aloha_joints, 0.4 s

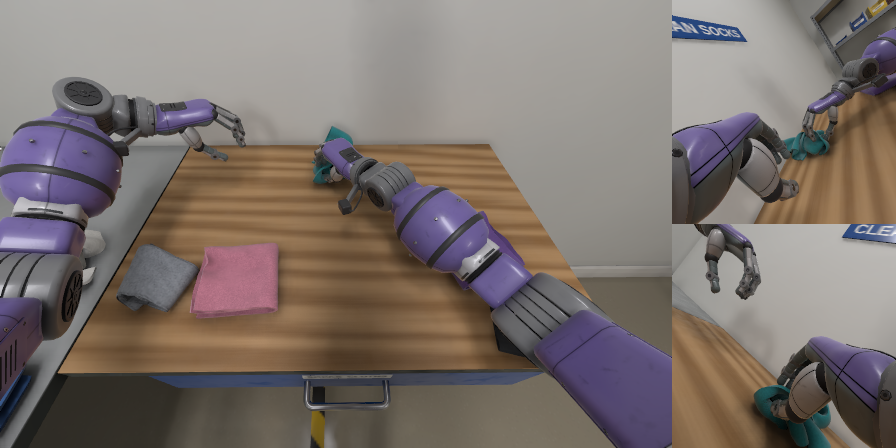R joints 73 16 -48 74 29 -21 12, 696 28 844, 51 34 -79, 66 43 62, 22, tips 15 28 125, 21 66 125, 4 65 126, -12 66 122. L joints 80 30 -11 59 87 -77 -63, 663 221 927, 24 -40 -88, -45 76 -47, 32, tips 15 -23 125, 21 -70 126, 4 -71 125, -13 -71 122. Torso joints 379. Base. Head 0 50. Camera 179 0 1254, 64 0 -77, 0 -100 0
[1.397, 0.515, -0.197, 1.038, 1.513, -1.342, -1.093, 0.33, 0.015, -0.023, 0.125, 0.021, -0.070, 0.126, 0.004, -0.071, 0.125, -0.013, -0.071, 0.122, 1.266, 0.280, -0.834, 1.290, 0.502, -0.358, 0.201, 0.23, 0.015, 0.028, 0.125, 0.021, 0.066, 0.125, 0.004, 0.065, 0.126, -0.012, 0.066, 0.122, 0.379, 0.000, 0.000, 0.000, -0.001, 0.871]

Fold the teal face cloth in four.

[1.397, 0.515, -0.197, 1.038, 1.514, -1.342, -1.093, 0.33, 0.015, -0.023, 0.125, 0.021, -0.070, 0.126, 0.004, -0.070, 0.125, -0.013, -0.071, 0.122, 1.265, 0.280, -0.834, 1.291, 0.501, -0.359, 0.202, 0.09, 0.015, 0.036, 0.125, 0.021, 0.060, 0.125, 0.004, 0.058, 0.126, -0.012, 0.058, 0.122, 0.379, 0.000, 0.000, 0.000, -0.002, 0.868]
